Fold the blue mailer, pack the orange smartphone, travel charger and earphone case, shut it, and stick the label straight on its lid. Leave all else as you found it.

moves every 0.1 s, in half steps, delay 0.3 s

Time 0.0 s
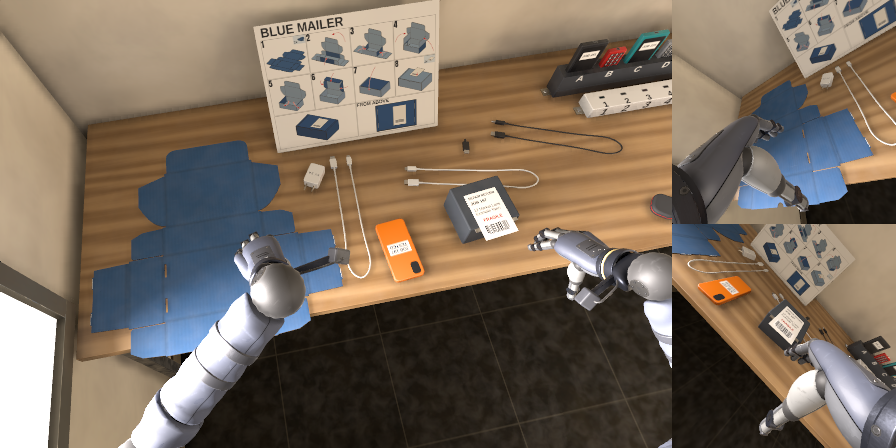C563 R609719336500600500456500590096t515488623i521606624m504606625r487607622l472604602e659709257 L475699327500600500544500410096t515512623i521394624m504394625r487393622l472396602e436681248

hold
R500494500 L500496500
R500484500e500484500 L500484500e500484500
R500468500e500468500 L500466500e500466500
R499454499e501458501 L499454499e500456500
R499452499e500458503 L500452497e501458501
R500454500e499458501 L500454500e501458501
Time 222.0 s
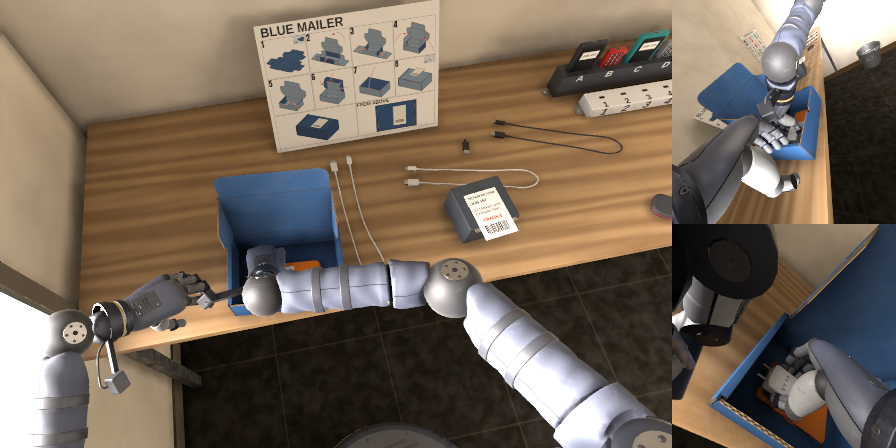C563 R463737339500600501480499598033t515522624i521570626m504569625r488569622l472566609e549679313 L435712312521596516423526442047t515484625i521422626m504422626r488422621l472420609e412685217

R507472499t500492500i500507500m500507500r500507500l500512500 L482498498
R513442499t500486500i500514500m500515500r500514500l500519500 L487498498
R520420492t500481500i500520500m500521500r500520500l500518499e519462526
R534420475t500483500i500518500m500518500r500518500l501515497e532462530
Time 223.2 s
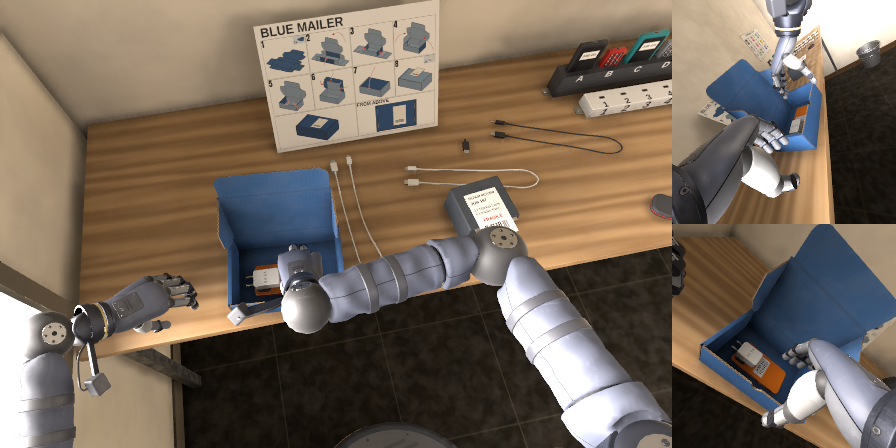C563 R488713325499600501478499598087t515496624i521598626m504598625r487598622l472597606e574671326 L428712312521596516423527442047t515484625i521422626m504422626r488422621l472420609e412684217

R622496546499504499500i500501500e634488495
R622496554499508499500e632484484
R621496561499510499500e629484472
R621496561499510499500e625478462
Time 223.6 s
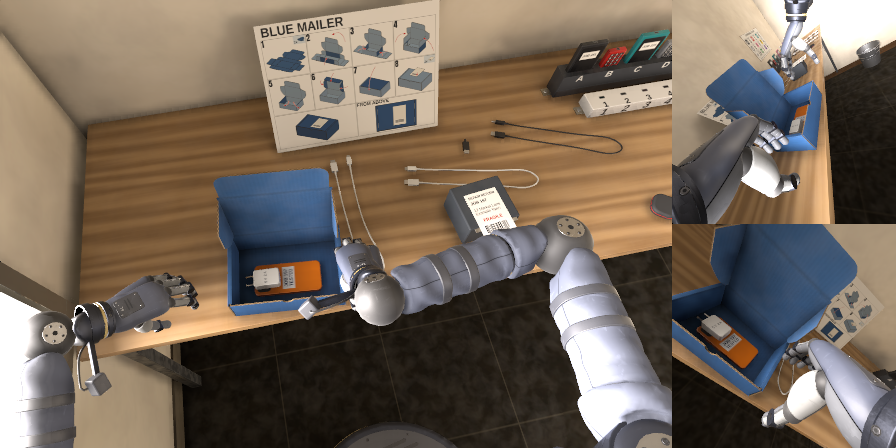C563 R514711331499600501477499597086t515496624i521597625m504598625r487598622l472597606e602670327 L429712312521596516423527442047t515484625i521422626m504422626r488422621l472420609e412684217

R622498557499510499500
R624496553500512500500
R625498549500514500500
R629498545500514500500
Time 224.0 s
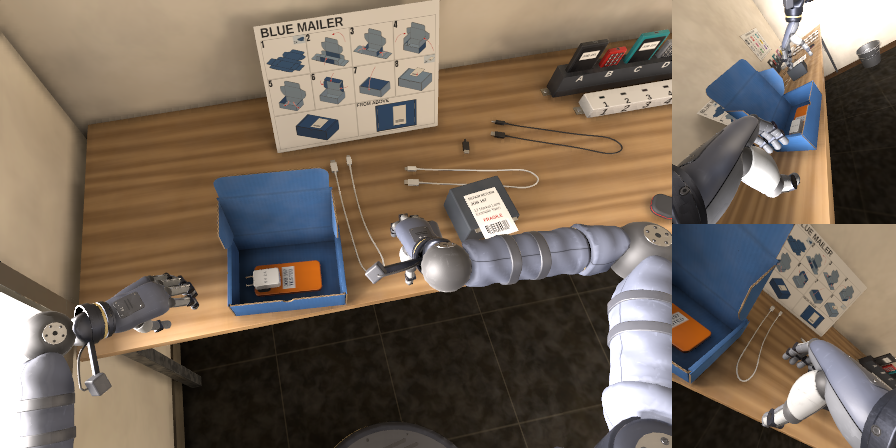C563 R541711344500600500484500599086t515496624i521598625m504598625r487598622l472597606e630665319 L429712312521596516423526442047t515484625i521422626m504422626r488422621l472420609e412684217

R631500540500514500500
R629500539501516499500
R630500536500516500500
R630500536500516500500
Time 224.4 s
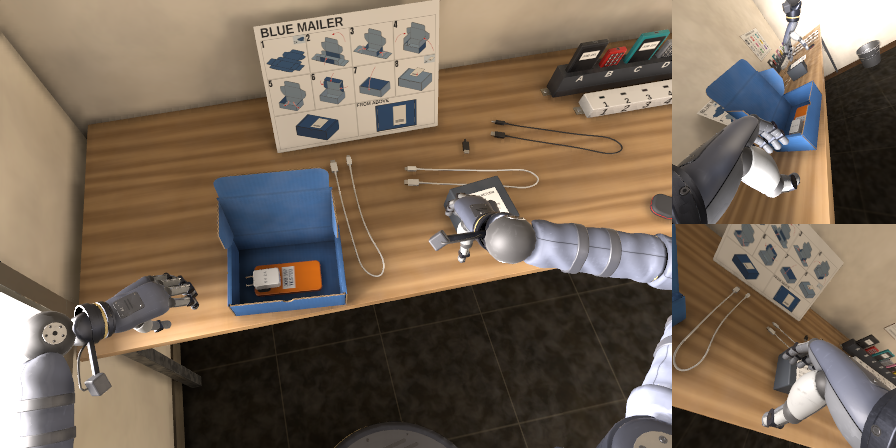C563 R569710354500600500494500600086t515496624i521598625m504598625r487598622l472597606e651660303 L429712312521596516423526442047t515484625i521422626m504422626r488422621l472420609e412684217

R630500536500516500500
R631500535500514500500
R631502535501514499500
R631504535501516499500
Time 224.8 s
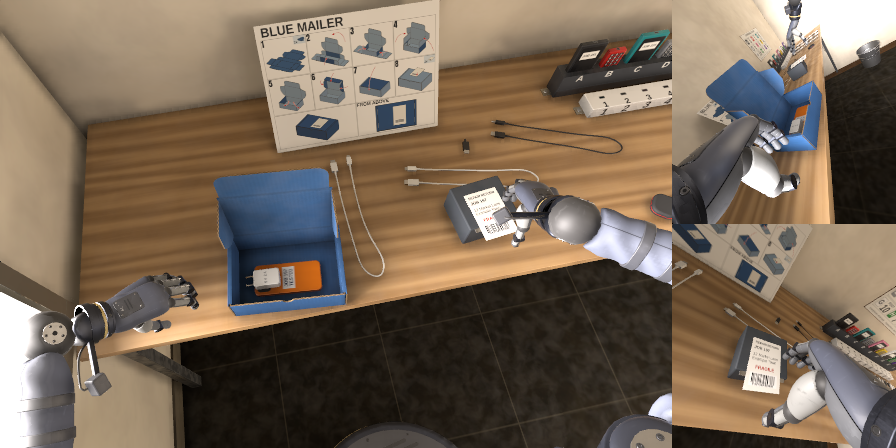C563 R598710362500600500506500600086t515496624i521598625m504598625r487598622l472597606e663654288 L429712312521596516423526442047t515484625i521422626m504422626r488422621l472420609e412684217

R631506535500516500500
R631508535500514500500
R631510532501514499500
R632512531501514499500
